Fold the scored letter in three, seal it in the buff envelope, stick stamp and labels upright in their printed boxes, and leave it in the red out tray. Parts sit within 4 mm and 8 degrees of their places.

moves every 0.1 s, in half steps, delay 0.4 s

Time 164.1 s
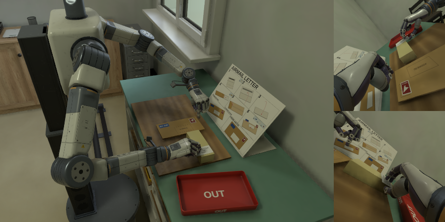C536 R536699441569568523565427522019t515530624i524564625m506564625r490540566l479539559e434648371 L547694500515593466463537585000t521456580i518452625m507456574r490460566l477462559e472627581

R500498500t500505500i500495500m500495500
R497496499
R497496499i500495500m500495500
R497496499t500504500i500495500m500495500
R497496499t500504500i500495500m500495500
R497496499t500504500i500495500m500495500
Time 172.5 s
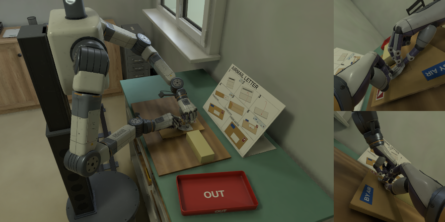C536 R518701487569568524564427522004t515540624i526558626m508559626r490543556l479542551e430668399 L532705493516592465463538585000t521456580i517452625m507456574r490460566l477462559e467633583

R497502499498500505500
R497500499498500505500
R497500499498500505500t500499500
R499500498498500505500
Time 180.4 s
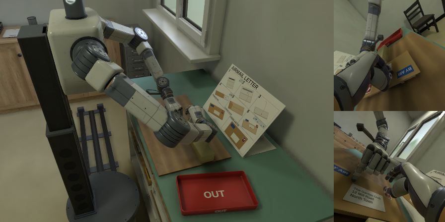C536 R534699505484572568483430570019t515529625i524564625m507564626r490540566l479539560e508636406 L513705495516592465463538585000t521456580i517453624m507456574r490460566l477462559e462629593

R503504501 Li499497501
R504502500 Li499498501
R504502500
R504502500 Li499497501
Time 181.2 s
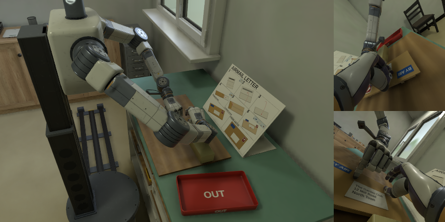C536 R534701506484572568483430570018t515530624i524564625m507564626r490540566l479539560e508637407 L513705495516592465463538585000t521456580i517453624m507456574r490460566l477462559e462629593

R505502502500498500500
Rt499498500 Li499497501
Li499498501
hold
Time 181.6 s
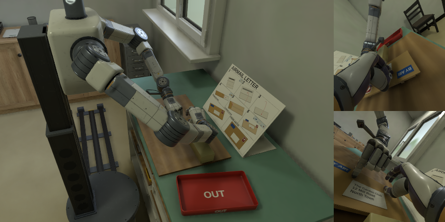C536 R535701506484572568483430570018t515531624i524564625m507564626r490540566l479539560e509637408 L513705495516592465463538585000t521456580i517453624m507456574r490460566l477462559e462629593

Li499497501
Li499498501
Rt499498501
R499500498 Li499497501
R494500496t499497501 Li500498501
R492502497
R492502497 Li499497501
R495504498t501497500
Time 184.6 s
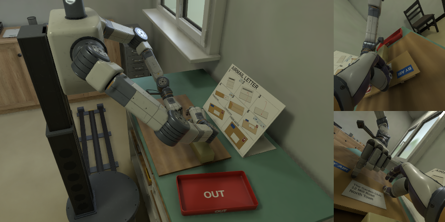C536 R535701506483572568482430570019t518530625i524564625m507564626r490540566l479539560e509637408 L513705495516592465463538585000t521456580i517452625m507456574r490460566l477462559e462629593

Rt497495501
Rt497495501
hold
hold
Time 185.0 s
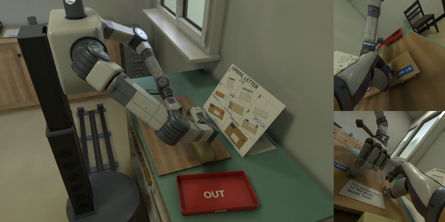C536 R536701507483572568482430569019t516529624i524564625m507564626r490540566l479539560e509637409 L513705495516592465463538585000t521456580i517452625m507456574r490460566l477462559e462629593

hold
R504504500t497496501 Li500498500
hold
R505502502 Li500499500
R505502502
R505502502
Li500501500
Li500502499
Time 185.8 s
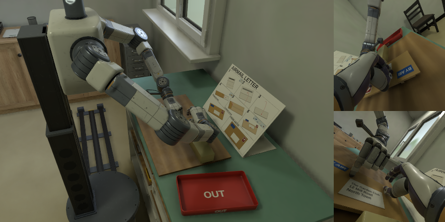C536 R537701507483572568482430569019t515530624i524564625m507564626r490540566l479539560e509637409 L513705495516592465463538585000t521456580i517451624m507456574r490460566l477462559e462629593

Li500504499
hold
Li501505498
R503502501 Li501503498
R502498499
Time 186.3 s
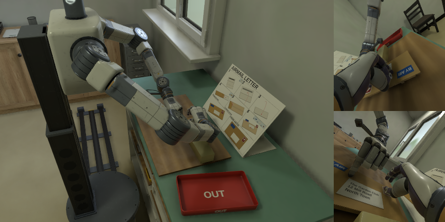C536 R537701507483572568482430569019t514529625i524564625m507564626r490540566l479539560e509637410 L513705495516592465463538585000t521456580i517452624m507456574r490460566l477462559e462629593

R506494493 Li500502499
R511494486t499496500 Li500505498
R516496482t501498500 Li500501500
R521500482t502502500 Li500503499
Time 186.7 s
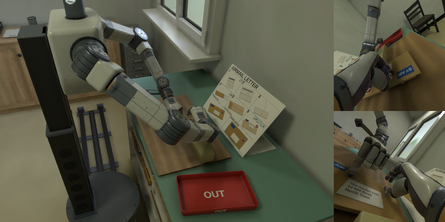C536 R537701507483572568482430569019t514529625i524564625m507564626r490540566l479539560e509637410 L514705495516592465463538585000t521456580i518453624m507456574r490460566l477462559e462629593

R520502485t502504500 Li501504498
R516504491 Li501506498
R509506496
R504506500 Li501506497
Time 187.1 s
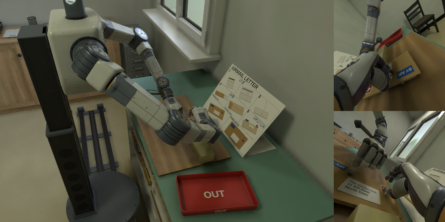C536 R539700504483572568482430570023t513526625i524564625m507564626r490540566l479539560e509636409 L514705495516592465463538585000t521456580i517453624m507456574r490460566l477462559e462629593

R501506502 Li502509496
R499504503 Li502511495
hold
R498502505t500499500
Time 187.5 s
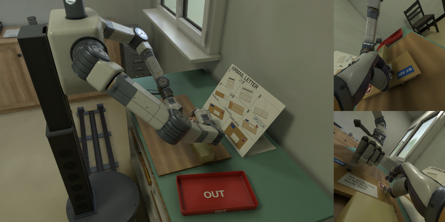C536 R542701502483572568482430569019t515529625i524564625m507564626r490540566l479539560e510636410 L514705495516592465463538585000t521456580i517454624m507456574r490460566l477462559e462629593

hold
R498502505 Li500506497
R500502504 Li500505497
R499502507t501499500 Li500504498
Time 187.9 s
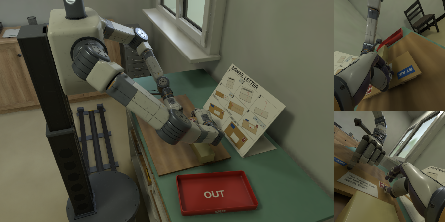C536 R542701503483572568482430569018t515530625i524564625m507564626r490540566l479539560e510637410 L514705495516592465463538585000t521456580i519458622m507456574r490460566l477462559e462629593

hold
R499502507
Li500502499
Rt501499500
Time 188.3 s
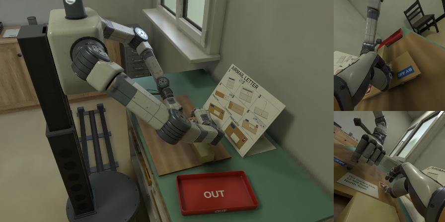C536 R541701503483572568482430570019t514530624i524564625m507564626r490540566l479539560e510637410 L513705495516592465463538585000t521456580i519460621m507456574r490460566l477462559e462629593

hold
Li500501499
Li499500500
hold
Rt502500500 Li499500500
R501502502 Li499499500
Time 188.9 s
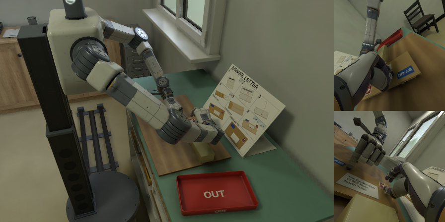C536 R541701504483572568482430570020t515529624i524564625m507564626r490540566l479539560e510637411 L513705495516592465463538585000t521456580i519460621m507456574r490460566l477462559e462629593

hold
Rt502501500 Li499499500
hold
R499502503
hold
R498502505
Rt502501501 Li499500500
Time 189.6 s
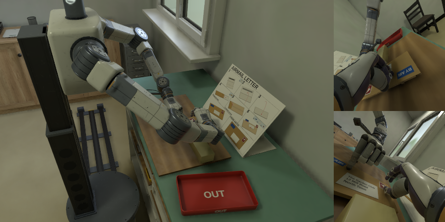C536 R541701504483572568482430570020t515529624i524564625m507564626r490540566l479539560e510637411 L513705495515592465463538585000t521456580i519459621m507456574r490460566l477462559e462629593

R498502505t502502501
R498502505
Li500501500
R500502504
R500502504
Rt502501499
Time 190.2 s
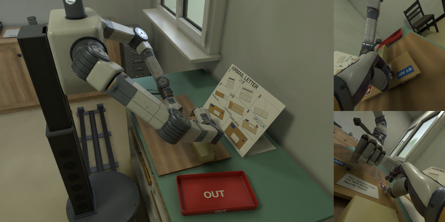C536 R541701504483572568482430570019t515530625i524564625m507564626r490540566l479539560e510637411 L513705495515592465463538585000t521456580i519459621m507456574r490460566l477462559e462629593

Li499500500
Li499499500
hold
R502500499500496500500 Li499498501
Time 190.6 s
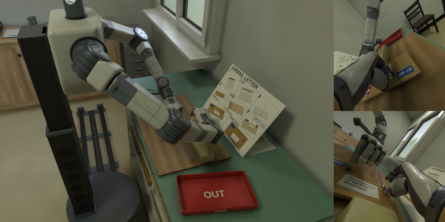C536 R541701505483572568482430570019t515530625i524564625m507564626r490540566l479539560e510637411 L513705495516592465463538585000t521456580i519460621m507456574r490460566l477462559e462629593

R504498498500494500500
R506496498
R505496496500498500500t499500500 L501502502
R504496494 L501490502500498500500i499498501
R504496494 L503482503500486500500i499497501
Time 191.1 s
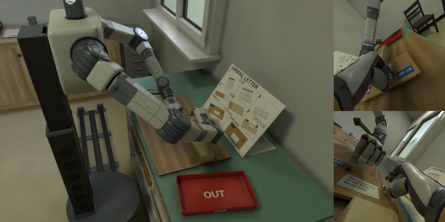C536 R541701505483572567482430569019t516530624i524564625m507564626r490540566l479539560e510637411 L513705495515592465463538585000t521456580i519460621m507456574r490460566l477462559e462629593

L505480507500470500500i499496502
L506486513499454498500e536440493
L507492517497444499500i499497501e532454488
L509494520497440499500i500498501e521480484
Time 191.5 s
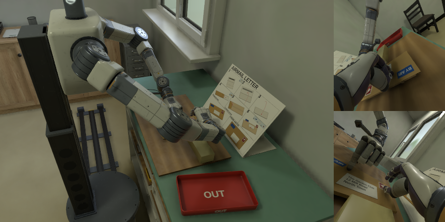C536 R542700504481572567480431569018t516530624i524564625m507564626r490540566l479539560e511636411 L514703495516592465462538584000t521456580i518457623m507456574r490460566l477462559e463626594

L509496520499438498500e511504484
L509496520501438497500e492536491
L508498518501438497500e485552487
L510498518499436498500e487558480
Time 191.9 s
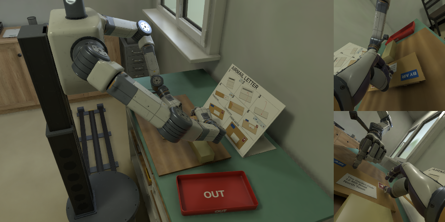C536 R542700504481572567480430569018t516530624i524564625m507564626r490540566l479539560e511636411 L515701498525592470441539571000t521456580i517454624m507456574r490460566l477462559e468618593

L515498515499438498500e496552467
L521502513499438498500e502556454
R500500500 L526506510501438497500e504556444
L530510509501436497500e505558432
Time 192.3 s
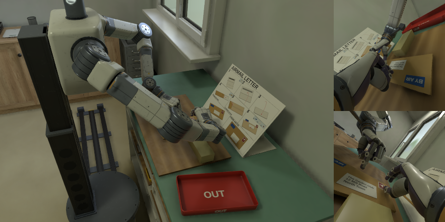C536 R542700504481572567480431569018t516530624i524564625m507564626r490540566l479539560e511636411 L517700503537591484416540536000t521456580i518452625m507456574r490460566l477462559e467625590

L532510508501436497500e505554426
L529510507501446497500e504544433
L519514505501462497500e502532449
L512516502499478498500
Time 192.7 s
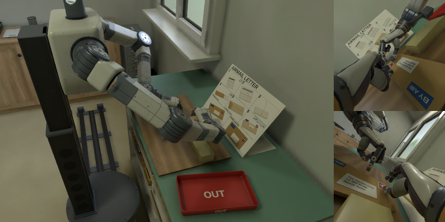C536 R542700504481572567480430569018t516530624i524564625m507564626r490540566l479539560e511636411 L521700506541591498409541503000t521456580i518452625m507456574r490460566l477462559e467633583

L504516500
L502514499
L500514500
L500510500
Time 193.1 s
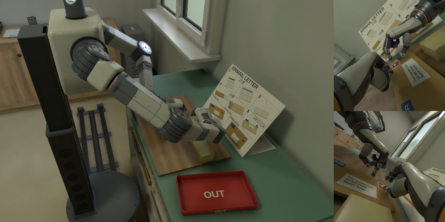C536 R542700504481572567480430569018t516530624i524564625m507564626r490540566l479539560e511636411 L526703508540591513414542471000t521456580i518452625m507456574r490460566l477462559e468641571

hold
hold
hold
R501506502 Li500501500
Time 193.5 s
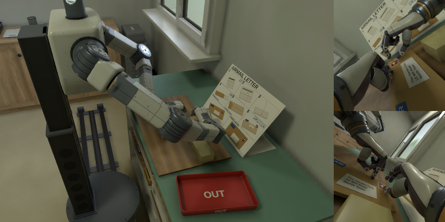C536 R542700504481572567480431569018t516530624i524564625m507564626r490540566l479539560e511636411 L527705508540590514416543468000t521456580i518452625m507456574r490460566l477462559e467643569

R499508503500498500500
R499508503
R501506502 Li500502499
R503506501
R501504502 Li500503499
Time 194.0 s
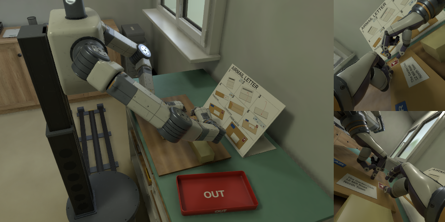C536 R541700504481572567480431569018t516530624i524564625m507564626r490540566l479539560e511636412 L526705508541590514416543468000t521456580i517451625m507456574r490460566l477462559e467643569

R502502504 Li499500500
R500502504
Rt499499500 Li500502499
R500502504 Li500503499
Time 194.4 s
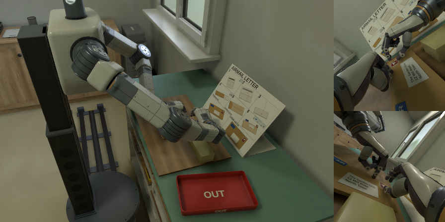C536 R541701504481572567479430569018t516530624i524564625m507564626r490540566l479539560e511637413 L526705508541590514416543468000t521456580i517451625m507456574r490460566l477462559e467643569

R500502504 Li500502499
R501502506
R499502507 Li500504499
Li500504499
